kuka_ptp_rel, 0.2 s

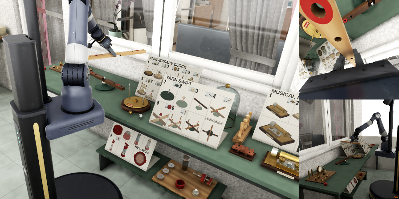R joints -52 31 89 -45 48 -94, 464 329 1035, 61 -8 -79, 11 99 -1, 29. Torso joints 518. Base. Camera -404 -1089 1529, 58 68 -44, 78 -62 6

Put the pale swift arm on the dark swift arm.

PTP_REL {A1 -3.71, A2 6.28, A3 -5.93, A4 -0.12, A5 0.29, A6 0.41}
GRIP(19.5)
